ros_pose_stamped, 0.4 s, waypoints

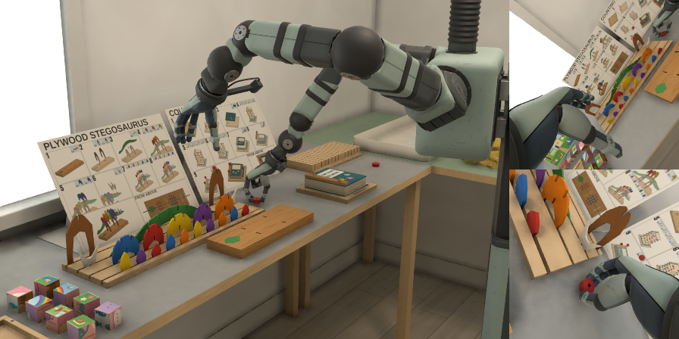R 612 -132 22, -1 0 -100, 99 12 -1, 19, tips 13 24 104, 20 56 105, 5 53 105, -8 35 48. L 531 372 325, -1 0 -100, -91 41 1, 81, tips 13 10 103, 18 -89 104, 3 -89 105, -11 -90 102. Base. Camera -111 1612 694, 37 -88 -30, -92 -39 0
right_pose: {position: {x: 0.6121, y: -0.1323, z: 0.0215}, orientation: {x: -0.663, y: -0.748, z: 0.003, w: 0.007}}
right_gripper: {position: 0.0186}
right_thumb: {thumb_x: 0.0129, thumb_y: 0.0236, thumb_z: 0.1039}
right_index: {index_x: 0.0199, index_y: 0.0563, index_z: 0.1051}
right_middle: {middle_x: 0.0045, middle_y: 0.0533, middle_z: 0.1046}
right_ring: {ring_x: -0.0082, ring_y: 0.0349, ring_z: 0.0476}
left_pose: {position: {x: 0.5309, y: 0.3722, z: 0.3247}, orientation: {x: 0.544, y: -0.839, z: -0.003, w: 0.001}}
left_gripper: {position: 0.0806}
left_thumb: {thumb_x: 0.0126, thumb_y: 0.0103, thumb_z: 0.1033}
left_index: {index_x: 0.0177, index_y: -0.0890, index_z: 0.1043}
left_middle: {middle_x: 0.0034, middle_y: -0.0895, middle_z: 0.1053}
left_ring: {ring_x: -0.0106, ring_y: -0.0901, ring_z: 0.1021}
base: {forward: 0.0000, left: 0.0000, turn_left: 0.000}

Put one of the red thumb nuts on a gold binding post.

right_pose: {position: {x: 0.5785, y: -0.1853, z: 0.0657}, orientation: {x: -0.720, y: -0.694, z: 0.006, w: 0.003}}
right_gripper: {position: 0.0039}
right_thumb: {thumb_x: 0.0138, thumb_y: 0.0360, thumb_z: 0.1004}
right_index: {index_x: 0.0189, index_y: 0.0499, index_z: 0.1035}
right_middle: {middle_x: 0.0045, middle_y: 0.0469, middle_z: 0.1020}
right_ring: {ring_x: -0.0081, ring_y: 0.0353, ring_z: 0.0469}
left_pose: {position: {x: 0.5301, y: 0.3725, z: 0.3250}, orientation: {x: 0.544, y: -0.839, z: -0.004, w: 0.000}}
base: {forward: 0.0000, left: 0.0001, turn_left: 0.000}
